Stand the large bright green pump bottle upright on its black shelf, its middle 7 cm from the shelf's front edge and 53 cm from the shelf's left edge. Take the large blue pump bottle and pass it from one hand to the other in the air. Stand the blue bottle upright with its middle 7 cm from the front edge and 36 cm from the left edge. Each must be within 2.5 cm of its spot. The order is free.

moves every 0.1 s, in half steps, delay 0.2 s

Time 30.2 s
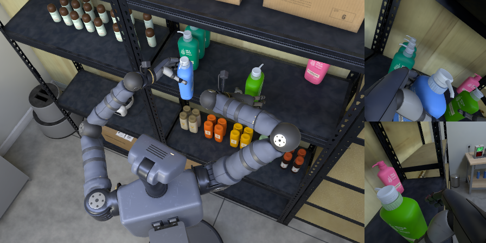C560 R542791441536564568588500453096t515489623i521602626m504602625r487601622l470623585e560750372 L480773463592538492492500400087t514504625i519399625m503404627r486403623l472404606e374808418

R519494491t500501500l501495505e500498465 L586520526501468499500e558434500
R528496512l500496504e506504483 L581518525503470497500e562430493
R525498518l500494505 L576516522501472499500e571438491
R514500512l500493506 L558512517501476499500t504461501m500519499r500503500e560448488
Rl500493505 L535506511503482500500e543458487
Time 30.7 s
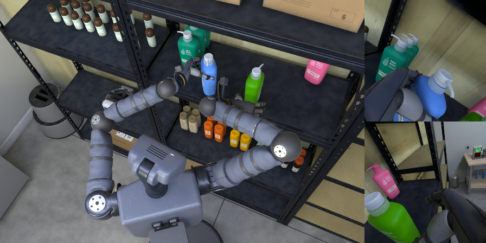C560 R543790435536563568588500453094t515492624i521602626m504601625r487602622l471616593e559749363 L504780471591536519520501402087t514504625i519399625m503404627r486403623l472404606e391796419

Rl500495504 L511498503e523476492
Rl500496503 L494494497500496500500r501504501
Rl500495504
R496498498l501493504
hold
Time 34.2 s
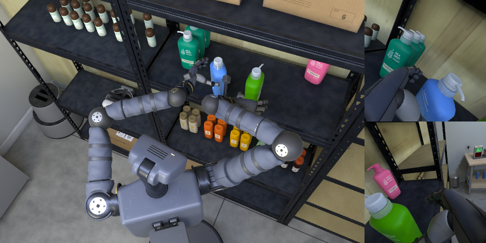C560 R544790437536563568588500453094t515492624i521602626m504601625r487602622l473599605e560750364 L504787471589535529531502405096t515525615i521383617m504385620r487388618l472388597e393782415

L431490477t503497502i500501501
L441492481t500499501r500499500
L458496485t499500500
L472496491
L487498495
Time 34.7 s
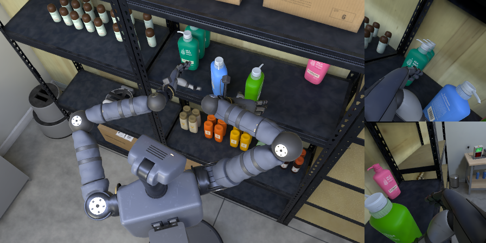C560 R544790437536563568588500453094t515492624i521602626m504601625r487602622l473599605e561750364 L485785465589535529531502405096t517522618i521384618m504384620r488383616l472387596e374782413

hold
L500500500
hold
hold
hold
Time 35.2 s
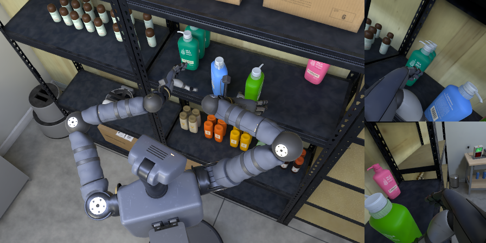C560 R544790437536563568588500453094t515492624i521602626m504601625r487602622l473599605e560750364 L483785464589535529530502405096t516522618i521384618m504384620r488383616l472387596e370783412

L499500501
L499502501
L499502501
hold
hold
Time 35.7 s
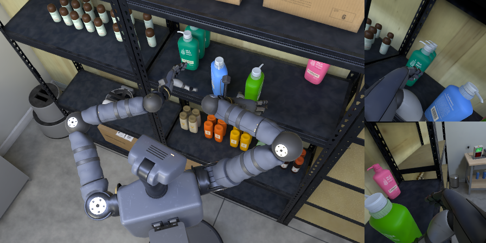C560 R544790437536563568588500453094t515492624i521602626m504601625r487602622l473599605e560750364 L482785464589535529530502405096t516522618i521384618m504384620r488383616l472387596e370783412

R496496479500496500500
R491494459500492500500
R489492439500490500500
R488490432500488500500e509516431
R490490440500490500500e496510426
R491492459500494500500e496508446
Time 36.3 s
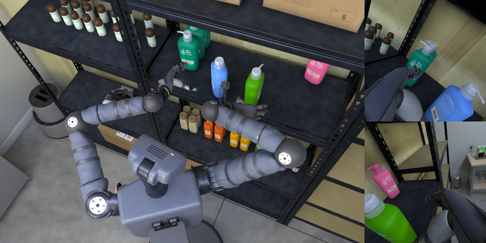C560 R542789429533563570590500457094t515492624i521602626m504601625r487602622l473599605e563753357 L482785465589535529530502405096t516522618i521384618m504384620r488383616l472387596e370783412

R493496481
hold
hold
R501500501
hold
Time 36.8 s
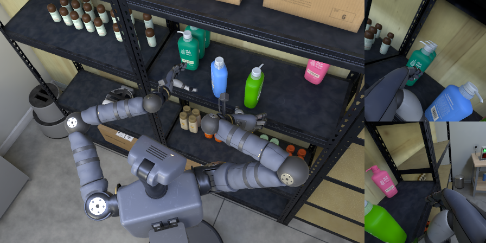C560 R540787420529563572593500462094t515492624i521602626m504601625r487602622l473599605e563755345 L482785464589535529530502405096t516522618i521384618m504384620r488383616l472387596e370783412

L499498496
hold
hold
hold
hold
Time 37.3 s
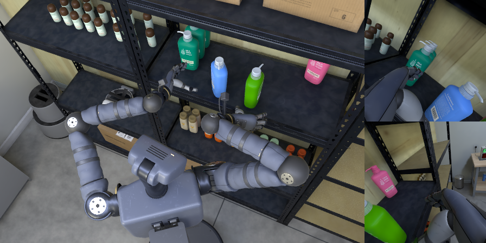C560 R541787420529563572593500462094t515492624i521602626m504601625r487602622l473599605e563755345 L482785464589535529530502405096t516522618i521384618m504384620r488383616l472387596e370783412

hold
hold
hold
hold
hold
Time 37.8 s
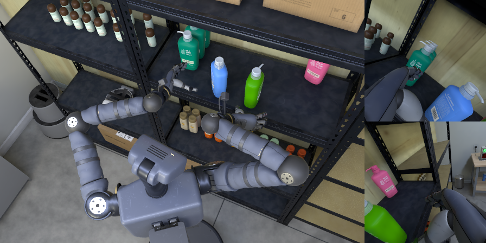C560 R541788420529563572593500462094t515492624i521602626m504601625r487602622l473599605e563755345 L482785464589535529530502405096t516522618i521384618m504384620r488383616l472387596e370783412

hold
hold
hold
hold
hold
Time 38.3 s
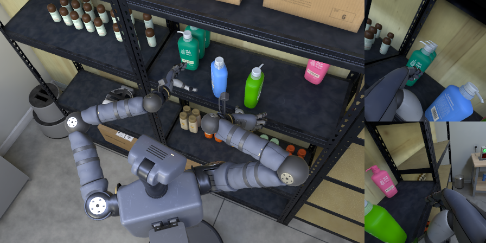C560 R541788420529563572593500462094t515492624i521602626m504601625r487602622l473599605e563755345 L482785464589535529530502405096t516522618i521384618m504384620r488383616l472387596e370783412

done
